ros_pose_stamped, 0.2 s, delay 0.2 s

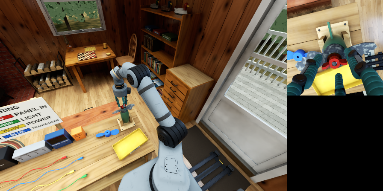R 624 18 250, 0 0 -100, 50 -87 0, 53. Camera 14 133 926, 65 -32 -69, -44 -90 0
pose: {position: {x: 0.6239, y: 0.0176, z: 0.2497}, orientation: {x: -0.966, y: -0.258, z: -0.002, w: 0.001}}
gripper: {position: 0.0528}

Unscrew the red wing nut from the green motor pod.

pose: {position: {x: 0.6240, y: 0.0179, z: 0.2497}, orientation: {x: -0.966, y: -0.258, z: -0.003, w: 0.001}}
gripper: {position: 0.0135}
